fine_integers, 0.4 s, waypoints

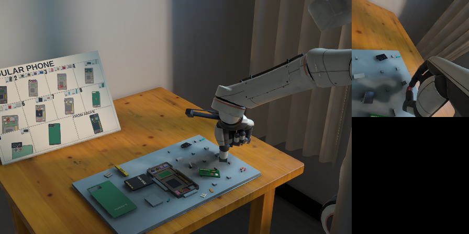R 528 70 773, 0 0 -100, 80 -60 0, 1, tips 25 50 155, 25 84 157, 9 61 91, -14 58 82, -31 58 74. Camera -494 671 1511, 82 -35 -45, -39 -92 0
52816,6985,77286,-28076,-14089,35,97,2467,5020,15494,2540,8351,15666,937,6144,9140,-1383,5818,8205,-3052,5828,7413

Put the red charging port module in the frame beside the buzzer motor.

51359,9843,79218,-24981,-18985,-493,0,2547,5588,15261,2621,7875,15451,936,6409,8848,-1423,6048,7997,-3034,5886,7242
